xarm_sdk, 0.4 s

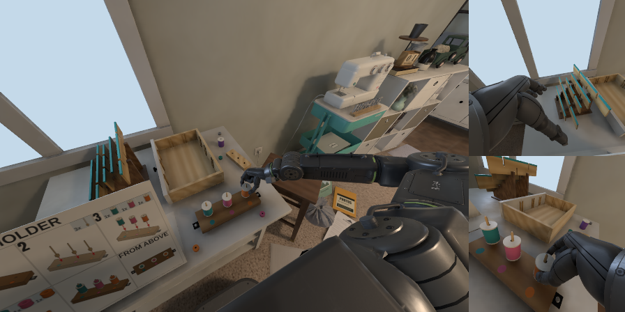R 406 -223 82, -11 46 -88, 98 22 0, 18, tips 11 18 104, 12 59 105, 5 38 53, -9 36 47, -19 36 43. L 490 343 371, 15 -48 -87, -96 -29 0, 81, tips 13 10 103, 18 -89 104, 3 -90 105, -11 -90 102, -24 -88 86. Base. Head -26 46. Camera 125 -35 603, 63 -31 -72, -44 -90 0
right.set_servo_cartesian([406.4, -222.8, 81.8, -179.7, -28.2, 102.6])
right.set_gripper_position(191)
right.move_thumb(10.7, 17.7, 104.2)
right.move_index(12.3, 59.2, 105.3)
right.move_middle(5.4, 37.6, 52.7)
right.move_ring(-8.9, 35.9, 46.9)
right.move_little(-18.5, 35.5, 42.8)
left.set_servo_cartesian([490.0, 343.1, 370.9, 180.0, -30.0, -72.8])
left.set_gripper_position(850)
left.move_thumb(12.6, 10.3, 103.3)
left.move_index(17.7, -89.0, 104.3)
left.move_middle(3.3, -89.5, 105.2)
left.move_ring(-10.5, -90.1, 102.1)
left.move_little(-23.6, -87.9, 85.7)
base.move(0.0, 0.0, 0.0)
head.move(-25.9, 45.7)

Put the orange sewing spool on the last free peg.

right.set_servo_cartesian([407.1, -222.7, 77.5, -179.8, -28.1, 102.6])
right.set_gripper_position(209)
right.move_thumb(10.7, 16.6, 104.2)
right.move_index(12.6, 60.3, 105.3)
right.move_middle(5.4, 37.6, 52.6)
right.move_ring(-9.1, 36.0, 46.6)
right.move_little(-18.2, 35.5, 42.9)
left.set_servo_cartesian([490.2, 343.1, 370.9, 179.9, -30.0, -72.8])
left.move_index(17.8, -89.0, 104.3)
left.move_middle(3.3, -89.5, 105.3)
base.move(0.0, -0.1, 0.0)
head.move(-26.1, 45.7)
